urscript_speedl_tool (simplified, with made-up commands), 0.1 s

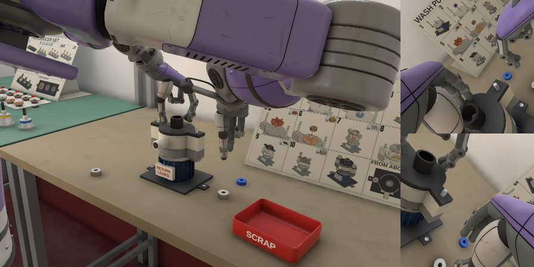R 63 294 727, 0 100 0, 19 0 98, 35, tips 15 22 124, 24 72 125, 6 72 125, -10 40 66. L -52 252 824, -1 100 0, -88 -1 -47, 48, tips 15 -15 124, 24 -78 126, 6 -78 125, -10 -40 66. Base. Camera 416, 1 33 94, 100 -3 0

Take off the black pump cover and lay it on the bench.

right: speedl(in_tool([0.000, 0.000, 0.000, 0.00, 0.00, 0.00]), a=5)
right: rq_move(163)
right: set_thumb([0.000, 0.000, 0.000])
right: set_index([0.000, 0.000, 0.000])
right: set_middle([0.000, 0.000, 0.000])
right: set_ring([0.000, 0.000, 0.000])
left: speedl(in_tool([0.002, -0.003, 0.010, 0.00, 0.00, 0.00]), a=5)
left: rq_move(129)
left: set_thumb([0.000, 0.000, 0.000])
left: set_index([0.000, 0.000, 0.000])
left: set_middle([0.000, 0.000, 0.000])
left: set_ring([0.000, 0.000, 0.000])
set_base([0.000, 0.000, 0.00])
